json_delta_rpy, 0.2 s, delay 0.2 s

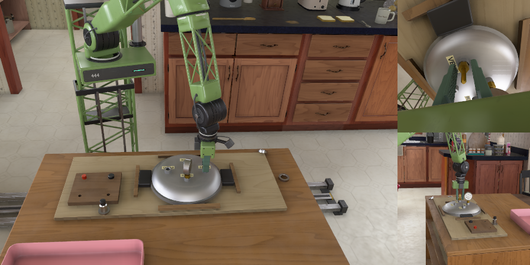R 812 225 73, 0 0 -100, 94 -34 0, 30. Base. Camera 1705 -204 889, -76 34 -55, 38 93 4

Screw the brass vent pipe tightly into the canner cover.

{"arm": {"rotation": {"roll": 0.0, "pitch": 0.0, "yaw": 17.4}}}
